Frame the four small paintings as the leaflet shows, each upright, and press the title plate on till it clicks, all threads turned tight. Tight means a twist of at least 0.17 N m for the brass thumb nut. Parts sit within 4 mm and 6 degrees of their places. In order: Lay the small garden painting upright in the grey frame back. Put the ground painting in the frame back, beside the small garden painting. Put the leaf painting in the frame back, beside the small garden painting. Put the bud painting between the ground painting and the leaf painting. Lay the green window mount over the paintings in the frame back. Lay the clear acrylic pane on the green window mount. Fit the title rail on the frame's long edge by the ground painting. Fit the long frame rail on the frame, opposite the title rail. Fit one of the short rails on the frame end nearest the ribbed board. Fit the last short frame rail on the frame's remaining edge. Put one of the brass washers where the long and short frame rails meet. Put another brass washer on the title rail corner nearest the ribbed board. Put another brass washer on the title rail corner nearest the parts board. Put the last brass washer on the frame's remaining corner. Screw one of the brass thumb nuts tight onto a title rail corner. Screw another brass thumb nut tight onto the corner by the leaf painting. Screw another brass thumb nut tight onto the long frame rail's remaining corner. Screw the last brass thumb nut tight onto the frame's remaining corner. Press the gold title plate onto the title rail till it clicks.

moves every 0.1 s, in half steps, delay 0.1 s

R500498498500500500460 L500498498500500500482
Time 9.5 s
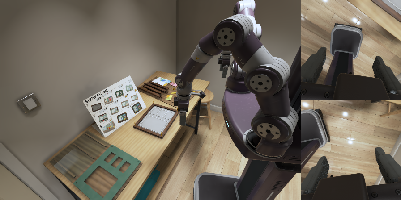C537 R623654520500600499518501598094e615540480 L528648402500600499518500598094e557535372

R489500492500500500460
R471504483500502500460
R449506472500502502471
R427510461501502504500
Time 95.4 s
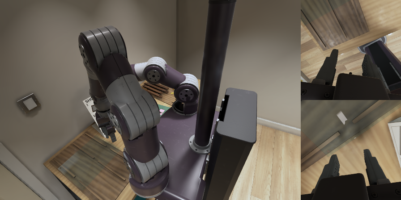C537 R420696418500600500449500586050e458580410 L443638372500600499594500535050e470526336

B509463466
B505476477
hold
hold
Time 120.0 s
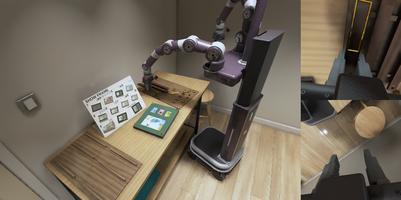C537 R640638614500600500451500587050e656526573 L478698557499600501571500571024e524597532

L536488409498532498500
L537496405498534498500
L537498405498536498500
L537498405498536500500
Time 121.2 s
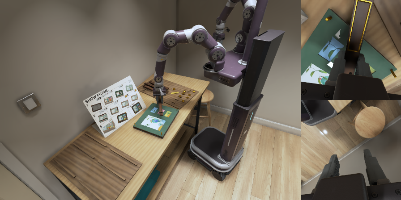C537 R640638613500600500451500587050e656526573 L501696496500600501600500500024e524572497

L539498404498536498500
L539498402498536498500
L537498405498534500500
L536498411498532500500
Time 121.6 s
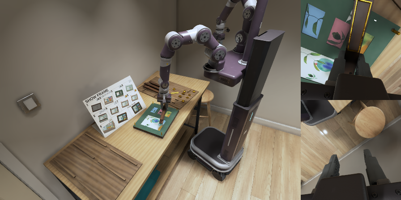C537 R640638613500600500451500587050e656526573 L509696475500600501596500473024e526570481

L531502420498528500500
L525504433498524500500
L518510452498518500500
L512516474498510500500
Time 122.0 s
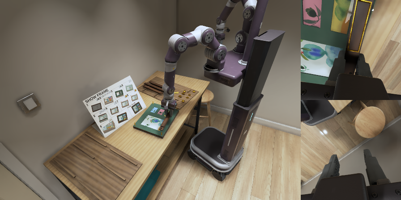C537 R640638613500600500451500587050e656526573 L515697459500600501589501454024e530571467

L506512487
L503504495500502500500
hold
hold
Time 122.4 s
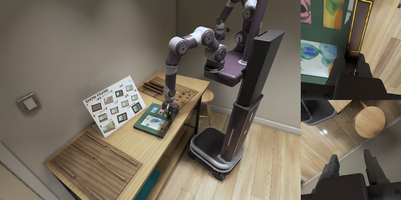C537 R640638613500600500451500587050e656526573 L516699457500600500587500451024e531573464

hold
hold
L500500502
L501504504
L501508504
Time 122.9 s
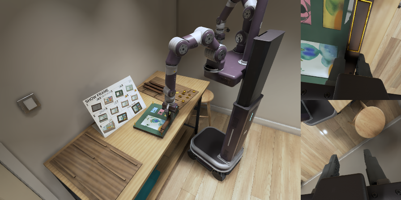C537 R640638613500600500451500587050e656526573 L516700457500600500587500451024e530573464

L501508504500498500500
L502508502
L502508500
L502498502500500500500
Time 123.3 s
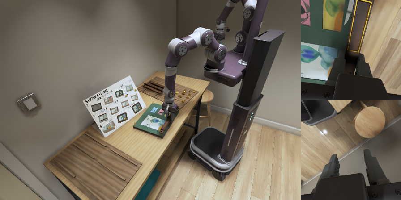C537 R640638613500600500451500587050e656526573 L516701457500600501588500452024e530575464

L500490502500500500500
hold
hold
hold
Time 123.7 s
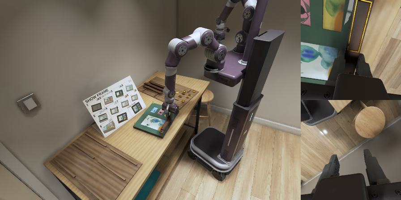C537 R640638613500600500451500587050e656526573 L516701457500600500588500452024e530575464

hold
L504498499
L506496499
hold
hold
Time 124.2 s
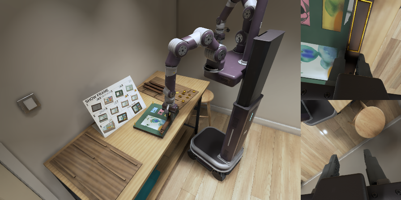C537 R640638613500600500451500587050e656526573 L517701457500600501588500452024e530575464

hold
hold
L500474502
L498454502
L500466502
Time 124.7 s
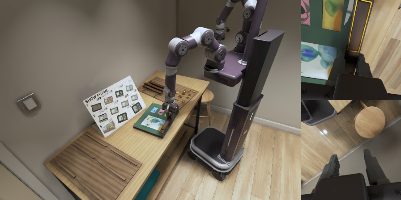C537 R640638613500600500451500587050e656526573 L516699457500600500588500452024e530573464

L502490502
L500500500
hold
hold
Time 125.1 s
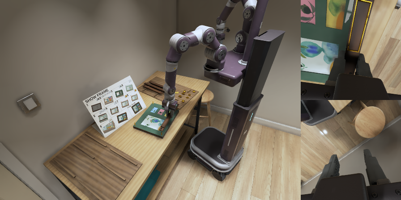C537 R641638613500600500451500587050e656526573 L516695458500600501588500452024e531570465

hold
hold
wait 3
L502500500
L502502502
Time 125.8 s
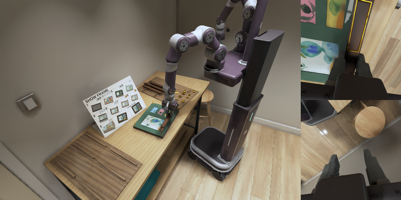C537 R640638613500600500451500587050e656526573 L516695457500600501588500452024e531570465

L502502502
hold
L502500500
L502502500
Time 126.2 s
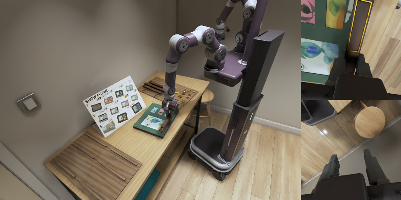C537 R640638613500600500451500587050e656526573 L516696458500600501588500452024e531570465

hold
L502500502
L502500502
L502500500
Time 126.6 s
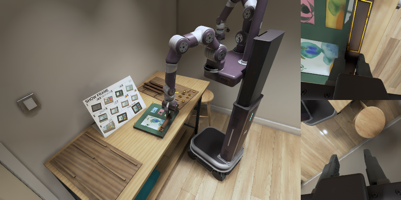C537 R640638613500600500451500587050e656526573 L516697458500600501588500452024e531571465

L500500500
L500502500
hold
L502500500
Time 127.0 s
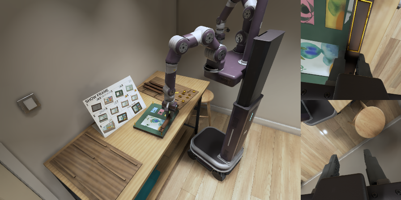C537 R640638613500600500451500587050e656526573 L516697457500600501588500452024e531572464

L502500502
L502502502
hold
L502500500
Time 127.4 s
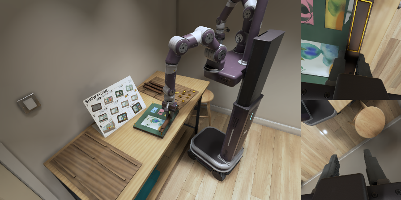C537 R640638613500600500451500587050e656526573 L516698458500600501588500452024e530572464

L502500500
L502502500
hold
L502500502
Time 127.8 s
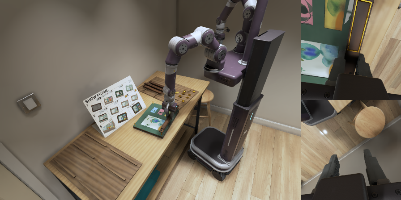C537 R640638613500600500451500587050e656526573 L516699457500600501588500452024e530573464

L502500502
L502500500
L502500500
L502502502
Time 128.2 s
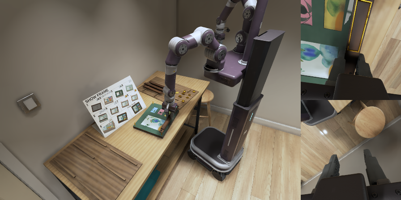C537 R640638613500600500451500587050e656526573 L516699457500600501588500452024e530573464

hold
L502500500
L502500500
L502502500
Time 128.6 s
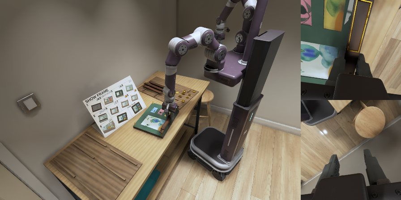C537 R640638613500600500451500587050e656526573 L516700458500600501588500452024e530574464

hold
L500500502
L500500502
L502502500
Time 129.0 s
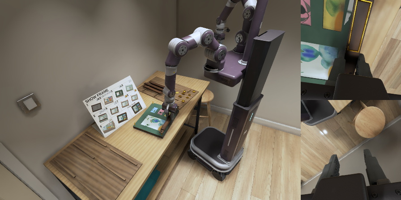C537 R640638613500600500451500587050e656526573 L516701457500600501588500452024e530575464

hold
L502500500
hold
L502500502
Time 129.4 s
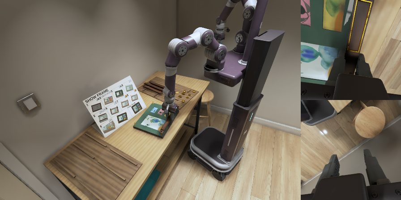C537 R640638613500600500451500587050e656526573 L516701457500600501588500452024e530575464

L502500502
L502500502
L502500502
L502500502
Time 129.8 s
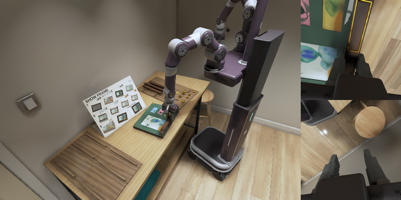C537 R640638613500600500451500587050e656526573 L516702457500600501588500452024e530576464

L502500502
L502500502
hold
L502500502
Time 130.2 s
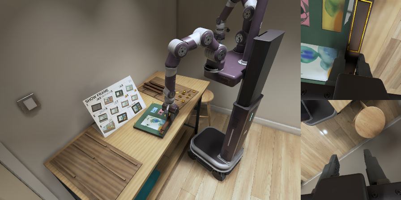C537 R640638613500600500451500587050e656526573 L516702457500600500588500452024e529576464

hold
hold
L502500502
hold
hold
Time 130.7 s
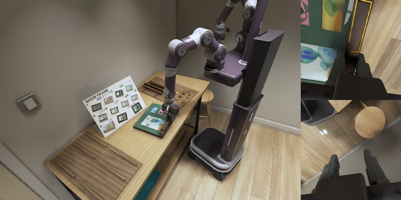C537 R640638613500600500451500587050e656526573 L516703457500600501588500452024e529576464

L502500502
hold
hold
hold
L502500502
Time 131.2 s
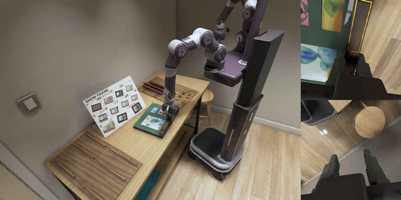C537 R640638613500600500451500587050e656526573 L516703457500600500588500452024e529577464

hold
L502500502
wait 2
L502500502
hold
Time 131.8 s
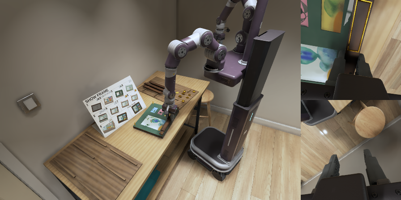C537 R640638613500600500451500587050e656526573 L516703457500600501588500452024e529577464

hold
hold
L500500502
hold
hold
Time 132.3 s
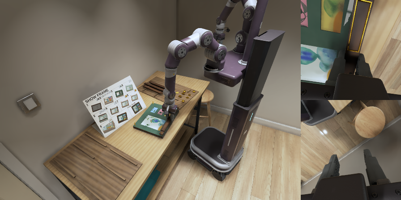C537 R640638613500600500451500587050e656526573 L516704457500600501588500452024e529578464

L502500502
hold
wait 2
L502500502
hold
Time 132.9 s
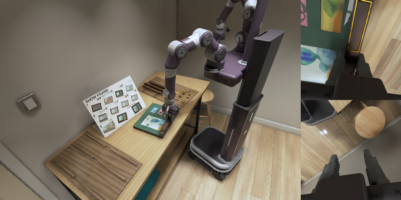C537 R640638613500600500451500587050e656526573 L516704457500600501588500452024e529578464

hold
hold
L502500502
hold
hold
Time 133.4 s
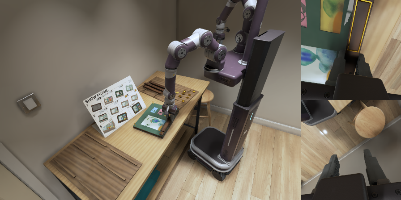C537 R640638613500600500451500587050e656526573 L516705457500600500588500452024e529578464

hold
L500500502
hold
hold
L502500502
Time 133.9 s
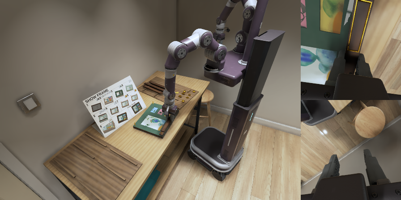C537 R640638613500600500451500587050e656526573 L516705457500600501588500452024e529579464

hold
L502500502
hold
L502500502
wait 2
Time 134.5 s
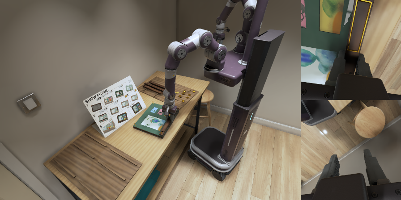C537 R640638613500600500451500587050e656526573 L516705457500600501588500452024e529579464

L502500502
hold
hold
L502500502
hold
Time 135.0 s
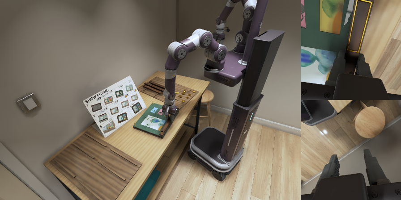C537 R640638613500600500451500587050e656526573 L516706457500600500588500452024e529579463

hold
hold
L502500502
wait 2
L500500502
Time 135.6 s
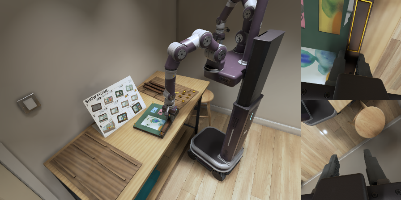C537 R640638613500600500451500587050e656526573 L516706457500600500588500452024e529580463

hold
hold
hold
L502500502
hold
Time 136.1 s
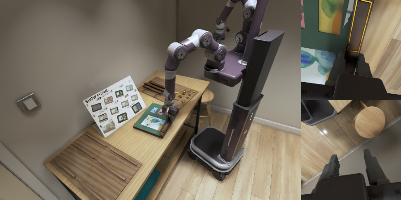C537 R640638613500600500451500587050e656526573 L516707457500600501588500452024e528580463

hold
hold
L502500502
hold
hold
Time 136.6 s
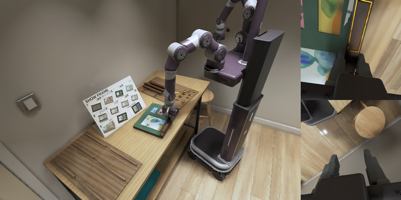C537 R640638613500600500451500587050e656526573 L516707457500600501588500452024e528581463

hold
L502500502
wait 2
L500500502
hold
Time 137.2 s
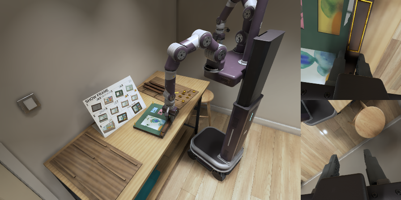C537 R640638613500600500451500587050e656526573 L516707457500600501588500452024e528581463

hold
hold
L502502500
L502502500498502500500
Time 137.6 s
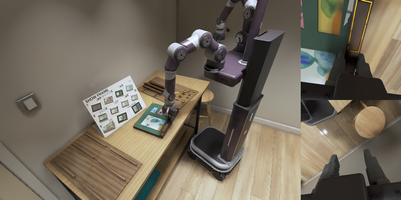C537 R641638613500600500451500587050e656526573 L516707457500600501588500452024e528581463

hold
hold
L500502500500500500500
hold
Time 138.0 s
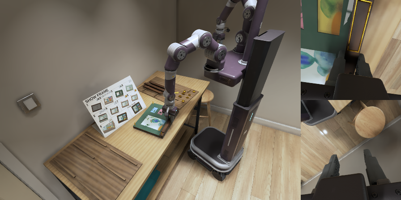C537 R641638613500600500451500587050e656526573 L516707457500600500587500451024e528581463

L502502502
L502500502
L502500500
hold
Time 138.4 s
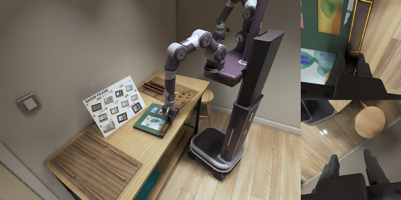C537 R640638613500600500451500587050e656526573 L516707457500600500587500452024e528581464

L504502499
L502500498
L500500498
L498500498
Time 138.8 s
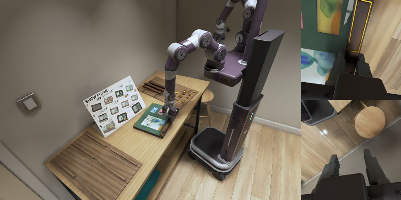C537 R641638613500600500451500587050e656526573 L516707457501600500587500451024e528581463

L498502500
L496500503
hold
L501500504
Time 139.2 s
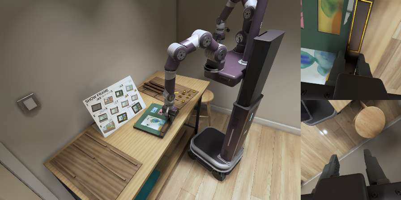C537 R641638613500600500451500587050e656526573 L516707457501600500587499451024e528581463

L501500506
hold
L501502506
L503500506
L505500505
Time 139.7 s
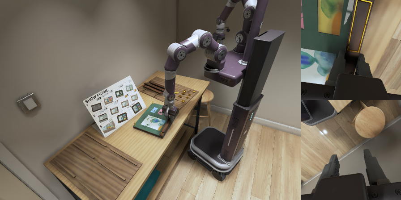C537 R641638613500600500451500587050e656526573 L516707457501600500587499452024e528581464

L505502503
hold
L504500501
L504500499
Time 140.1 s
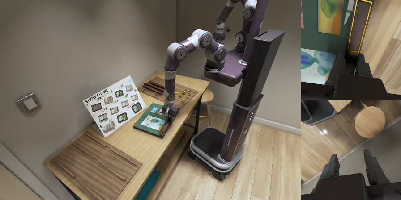C537 R641638613500600500451500587050e656526573 L516707457500600500587500452024e528581464

hold
L502502498
hold
L502500500
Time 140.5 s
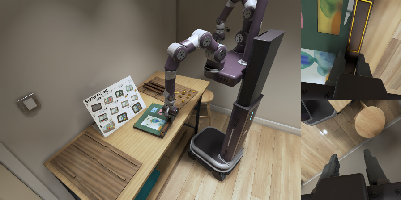C537 R641638613500600500451500587050e656526573 L516707457500600500587500451024e528581463

L504500497
hold
L500500498
L501500496
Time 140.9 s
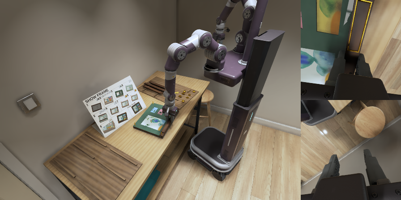C537 R640638613500600500451500587050e656526573 L517707457500600500587500451024e528581463

hold
L500502498
L499500496
hold
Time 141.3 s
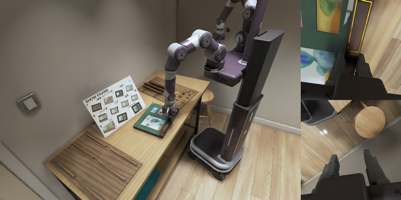C537 R641638613500600500451500587050e656526573 L516707457500600500587500451024e528581463

L497500494
L495502495
L493500495
L493500497500500502500
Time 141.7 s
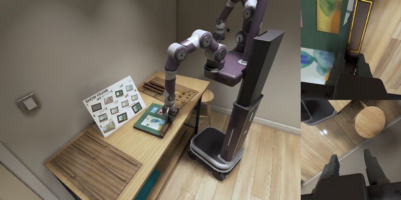C537 R641638614500600500451500587050e656526573 L516707457501600500587499451024e528581463

L494500499
L496500501
L498498500
L500496502
